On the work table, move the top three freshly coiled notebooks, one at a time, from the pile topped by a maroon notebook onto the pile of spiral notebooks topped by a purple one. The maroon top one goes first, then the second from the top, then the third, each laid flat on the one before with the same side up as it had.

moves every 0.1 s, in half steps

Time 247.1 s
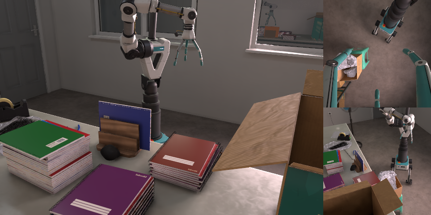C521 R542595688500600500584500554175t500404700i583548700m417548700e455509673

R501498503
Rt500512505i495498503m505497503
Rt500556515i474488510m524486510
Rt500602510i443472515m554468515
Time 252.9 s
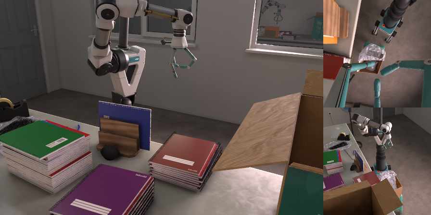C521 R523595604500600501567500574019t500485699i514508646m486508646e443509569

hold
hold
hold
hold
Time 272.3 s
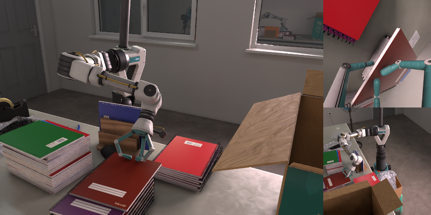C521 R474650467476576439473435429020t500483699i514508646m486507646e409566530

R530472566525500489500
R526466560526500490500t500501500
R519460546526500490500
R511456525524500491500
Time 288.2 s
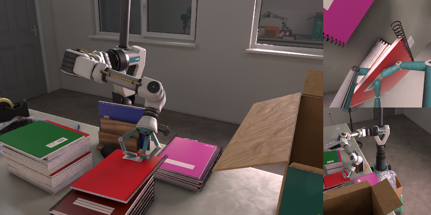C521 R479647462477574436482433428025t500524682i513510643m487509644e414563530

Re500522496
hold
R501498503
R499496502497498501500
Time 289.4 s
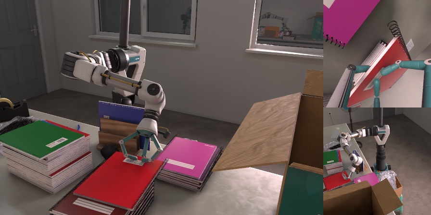C521 R479648461478573435487432428010t500502694i514508646m486507646e413565530

Rt500482506
hold
Rt500496501
hold
hold
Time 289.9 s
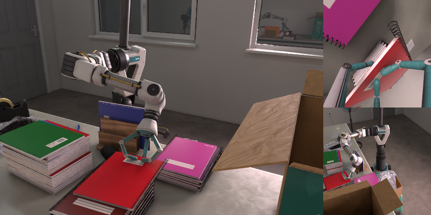C521 R479649461478573436487432427019t500484700i514508646m486507646e413566530

R507494523503502499500
R514492543
R518486558507506494500
R516482559513510490500
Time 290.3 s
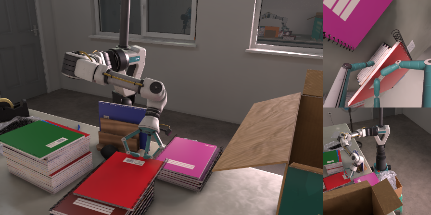C521 R481648468478575438484434426019t500484700i514508646m486507646e414565530

R511478555518516484500
R509476550521516483500
R506468542522516484500
R504460530524512484500
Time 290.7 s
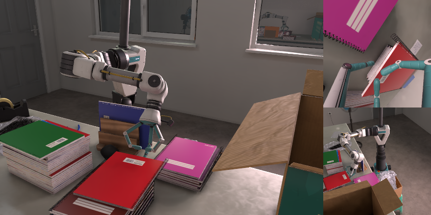C521 R483645476480584449472445421019t500484700i514508646m486507646e412564530

R499456513523508486500
R495456498522504490500
R489468480
R487480466508500497500
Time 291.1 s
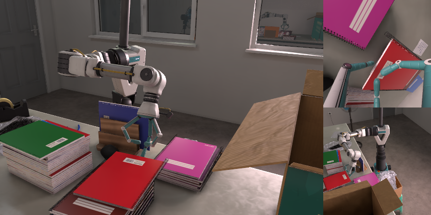C521 R482639475484590459468456416019t500484700i514508646m486507646e409564530

R481490453e498502499
R476494441e498504499
R471496431t500502499e501504498
R470498428t500504499
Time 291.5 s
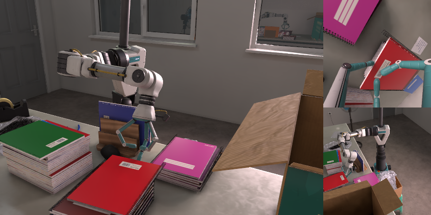C521 R479639466484590460467457416019t500483700i514508646m486507646e408564530

R470496430t500505498
R474496440t500505498
R484492467t500504499
R499488497t500502500
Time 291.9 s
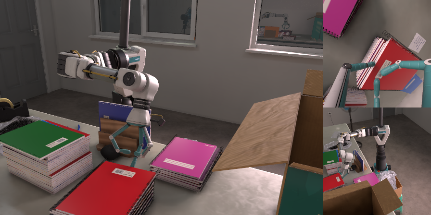C521 R475639457484590460467457416017t500488698i514508646m486507646e409565530

R518480519502500495500t500499501
R534474528507498488500t500496502
R550472526514498478500
R561476520520498469500t500498500
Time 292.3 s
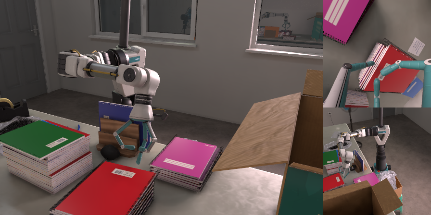C521 R481636460491593464465463414019t500484700i514508646m486507646e409564530

R570484515524496465500
R577490514526496461500
R579498513527496459500
R579502513527496459500
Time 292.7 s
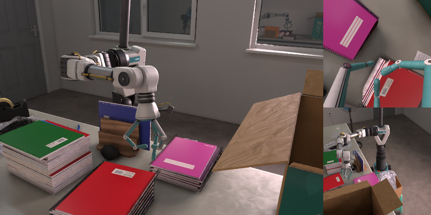C521 R495635463512597478461484409019t500484699i514508646m486507646e411567529

R577510514526496461500
R571520512523496462500
R556542511517498470500
R538558508511498479500
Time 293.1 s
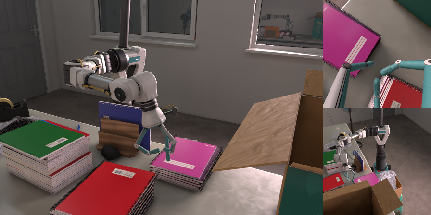C521 R507639465530595491461503408019t500484699i514508646m486507646e414573528

R519566506507500488500
R508562506
R503542503
R500522504
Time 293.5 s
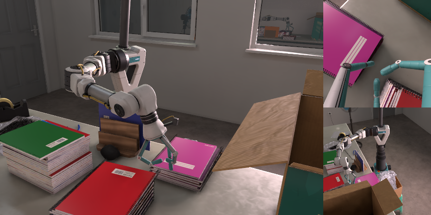C521 R509649466534594493462507408019t500484699i514508646m486507646e415579528

hold
hold
hold
hold
R503508503
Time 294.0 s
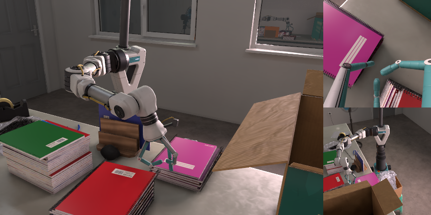C521 R509650466534594493462507408019t500484699i514508646m486507646e415580528

R505518504498500499500
R510522511
R513514521e502502501
R515506531
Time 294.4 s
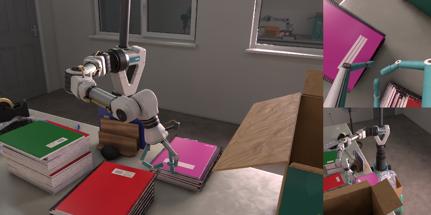C521 R511653467534594492462507408019t500484699i514508646m486507646e415581528

R514500537
R515502540
R518506543
R521506553t500497502
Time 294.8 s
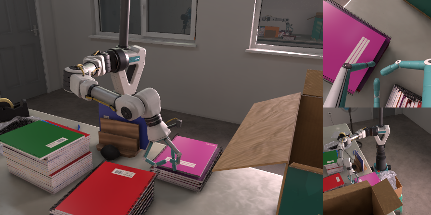C521 R513654473534594492462506408017t500487699i514508646m486507646e413579528

R526504561t500495503
R529502567t500492503
R529500569t500491502
R522486553t500491501
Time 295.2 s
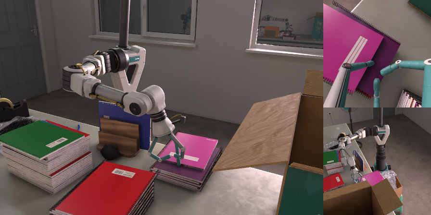C521 R518654483535594492462506408020t500482701i514508646m486507646e412579528

R514468537t500494500
R512454532497502503500t500500499
R517448540492502508500t500506499
R530460570486504516500t500506499
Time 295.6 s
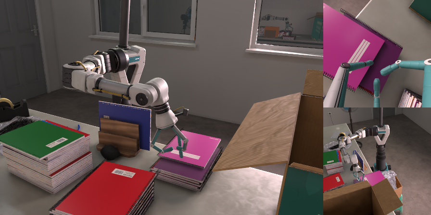C521 R520647488532594490461503408021t500481700i514508646m486507646e413576528

R545472596479504523500t500504499e559450504
R554484620474506530500t500502500e584444508
R560488633471506531500t500501500e609438515
R562492638469508532500
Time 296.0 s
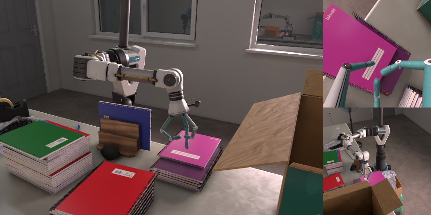C521 R528645506517596476459485410019t500484700i514508646m486507646e424567529

R564494639469508532500
R564496639468508534500
R564496639468508534500
R564496639468508534500
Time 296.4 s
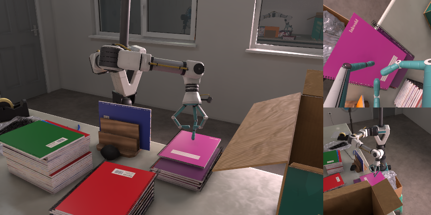C521 R537645527498591459460462417019t500484700i514508646m486507646e450559536

R564496637469508532500e678480597
R564498637470508533500
R560504633471508531500
R552518615475506528500
